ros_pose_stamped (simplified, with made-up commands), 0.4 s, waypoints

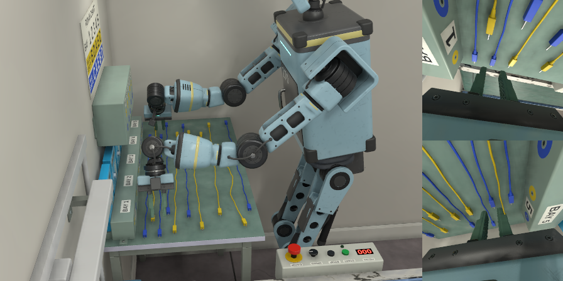R 565 -298 65, -2 -45 -89, 100 -3 -1, 19. L 564 336 65, -2 46 -89, -100 -2 1, 26. Base. Camera 489 1644 982, -6 -89 -46, -100 8 -2
right_pose: {position: {x: 0.5652, y: -0.2984, z: 0.0647}, orientation: {x: 0.698, y: 0.678, z: -0.169, w: 0.160}}
right_gripper: {position: 0.0192}
left_pose: {position: {x: 0.5645, y: 0.3360, z: 0.0652}, orientation: {x: -0.694, y: 0.680, z: 0.174, w: 0.160}}
left_gripper: {position: 0.0261}
base: {forward: 0.0000, left: 0.0000, turn_left: 0.000}

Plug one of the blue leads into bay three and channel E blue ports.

right_pose: {position: {x: 0.5641, y: -0.3182, z: 0.0128}, orientation: {x: 0.690, y: 0.686, z: -0.167, w: 0.162}}
left_pose: {position: {x: 0.5652, y: 0.3517, z: 0.0144}, orientation: {x: -0.693, y: 0.682, z: 0.171, w: 0.159}}
base: {forward: -0.0001, left: 0.0000, turn_left: 0.000}
